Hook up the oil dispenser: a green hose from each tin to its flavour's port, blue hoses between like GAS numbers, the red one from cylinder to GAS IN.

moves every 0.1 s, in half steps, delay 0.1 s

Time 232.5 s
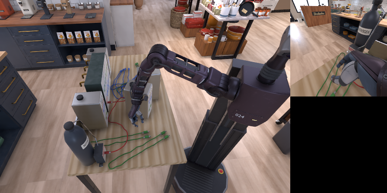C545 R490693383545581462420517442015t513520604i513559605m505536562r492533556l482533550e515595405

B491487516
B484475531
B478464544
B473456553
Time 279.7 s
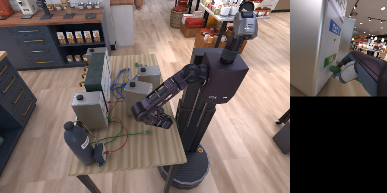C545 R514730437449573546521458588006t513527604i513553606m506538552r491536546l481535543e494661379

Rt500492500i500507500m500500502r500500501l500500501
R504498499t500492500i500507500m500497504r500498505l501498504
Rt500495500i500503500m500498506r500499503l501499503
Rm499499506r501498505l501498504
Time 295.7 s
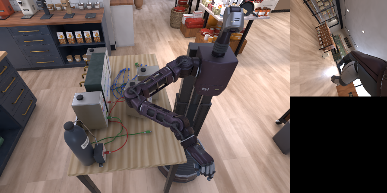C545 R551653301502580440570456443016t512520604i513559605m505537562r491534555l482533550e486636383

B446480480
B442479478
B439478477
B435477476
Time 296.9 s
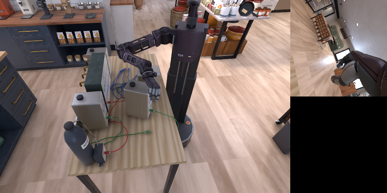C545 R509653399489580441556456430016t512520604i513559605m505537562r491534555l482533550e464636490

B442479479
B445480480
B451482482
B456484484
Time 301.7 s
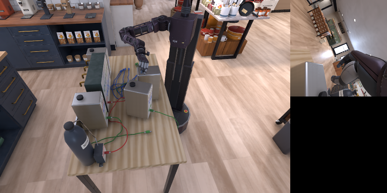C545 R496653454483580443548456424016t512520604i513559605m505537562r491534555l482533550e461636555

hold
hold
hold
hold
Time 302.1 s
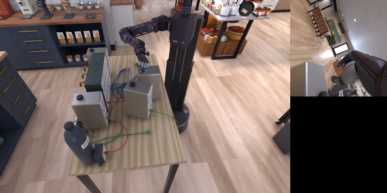C545 R496653454483580443548456424016t512520604i513559605m505537562r491534555l482533550e461636555

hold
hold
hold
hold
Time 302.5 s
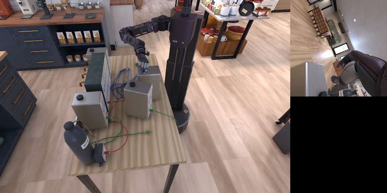C545 R496653454483580443548456424016t512520604i513559605m505537562r491534555l482533550e461636555

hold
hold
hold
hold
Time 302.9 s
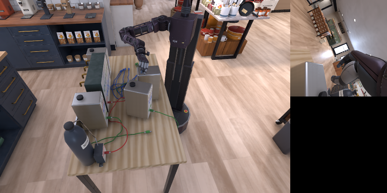C545 R496653454483580443548456424016t512520604i513559605m505537562r491534555l482533550e461636555

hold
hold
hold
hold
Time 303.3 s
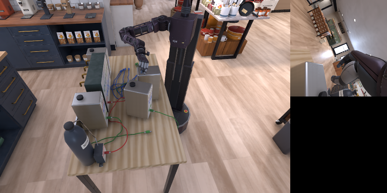C545 R496653454483580443548456424016t512520604i513559605m505537562r491534555l482533550e461636555

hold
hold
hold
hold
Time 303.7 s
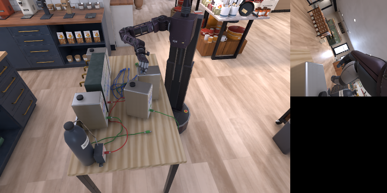C545 R496653454483580443548456424016t512520604i513559605m505537562r491534555l482533550e461636555

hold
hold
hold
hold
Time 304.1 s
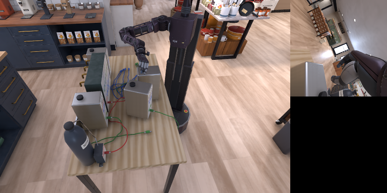C545 R496653454483580443548456424016t512520604i513559605m505537562r491534555l482533550e461636555

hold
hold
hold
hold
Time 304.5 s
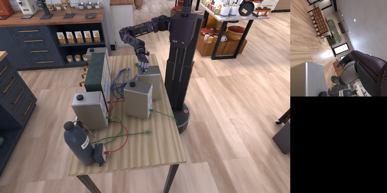C545 R496653454483580443548456424016t512520604i513559605m505537562r491534555l482533550e461636555

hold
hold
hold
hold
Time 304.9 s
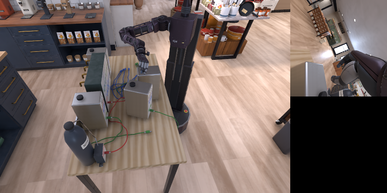C545 R496653454483580443548456424016t512520604i513559605m505537562r491534555l482533550e461636555

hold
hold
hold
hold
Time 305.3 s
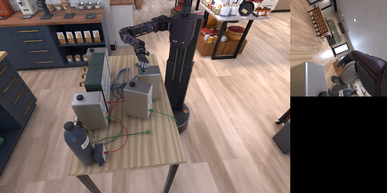C545 R496653454483580443548456424016t512520604i513559605m505537562r491534555l482533550e461636555

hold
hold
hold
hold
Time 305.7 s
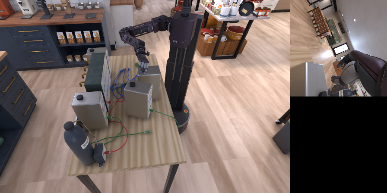C545 R496653454483580443548456424016t512520604i513559605m505537562r491534555l482533550e461636555

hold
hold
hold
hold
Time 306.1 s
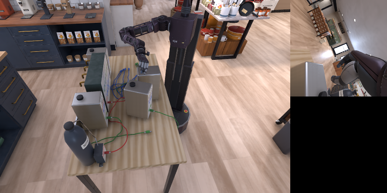C545 R496653454483580443548456424016t512520604i513559605m505537562r491534555l482533550e461636555

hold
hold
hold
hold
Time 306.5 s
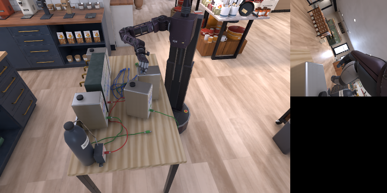C545 R496653454483580443548456424016t512520604i513559605m505537562r491534555l482533550e461636555

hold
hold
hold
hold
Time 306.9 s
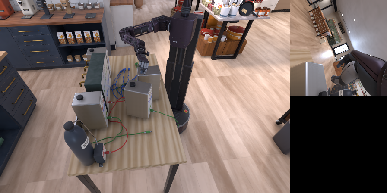C545 R496653454483580443548456424016t512520604i513559605m505537562r491534555l482533550e461636555

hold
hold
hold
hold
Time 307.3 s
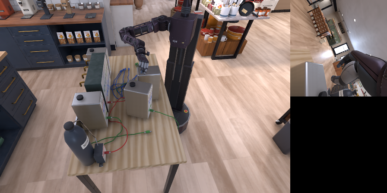C545 R496653454483580443548456424016t512520604i513559605m505537562r491534555l482533550e461636555

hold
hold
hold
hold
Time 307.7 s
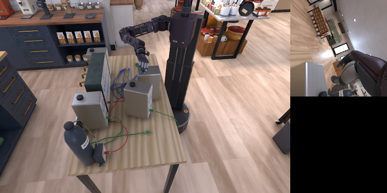C545 R496653454483580443548456424016t512520604i513559605m505537562r491534555l482533550e461636555

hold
Rt500495501i499506501
Rt500485502i499517502
Rt500475500i500525500
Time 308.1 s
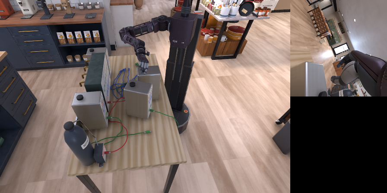C545 R496653454483580443548456424020t512518605i512562606m505537562r491534555l482533550e461636555

Rt501475498i501523497
hold
Rt500491498
hold
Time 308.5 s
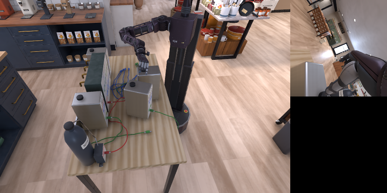C545 R496653454483580443548456424057t513492604i513585605m505537563r491534555l482533550e461636555

hold
hold
hold
R495502505502502500500t500505501i499497500
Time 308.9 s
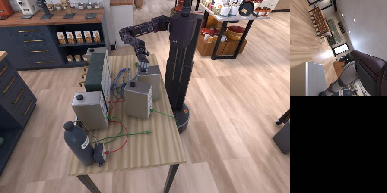C545 R496653454483580443548456424059t513489603i513585605m505537563r491534555l482533550e461636555

R486504511504504497500t500510499i499490493
R473506517507506495500t500513495i500490491
R462510524511508492500t500514488i500492488
R449514532515510491500t500512488i501492490
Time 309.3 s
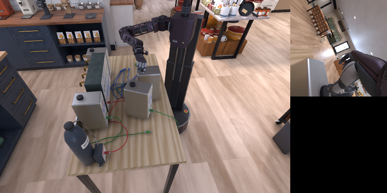C545 R491655457483583447544458421042t513501601i513573599m505537563r491534555l482533550e460635558

R438516538518512488500t501511491i501490494
R423520545522514486500t501511496i501489497
R412524551526516485500t501509499i501492499
R407530555530518484500t500504500
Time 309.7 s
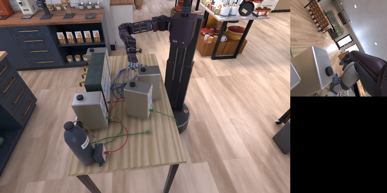C545 R477659465487590459534466412022t514515591i514562592m505537563r491534555l482533550e458632566

R408534552530518486500t500501500i500497500
R417544546528514486500i500498500
R428554540526512489500t500501500
R441568534524512489500
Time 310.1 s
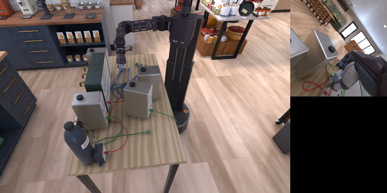C545 R459667476493598479521481404017t514518591i514558592m505537563r491534555l482533550e458630573

R454578525523510492500t500505498i501494498m500500499r500500499
R469592518519508494500t500502500i500499500m500499500r500501500
R480602512515506495500t501505498i501495498m500500499r500500499e504524481
R491612506510504498500t501500501i500503501m500500501r500500501
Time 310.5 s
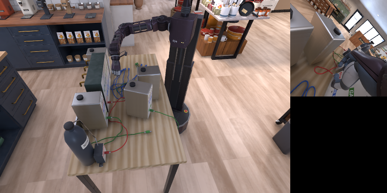C545 R450684482499600494513495401012t514521590i515555591m505536562r492534555l482533550e458634572

R498618500506502499500
R502620500504502499500
R502612500504502499500t500499500
R502602502
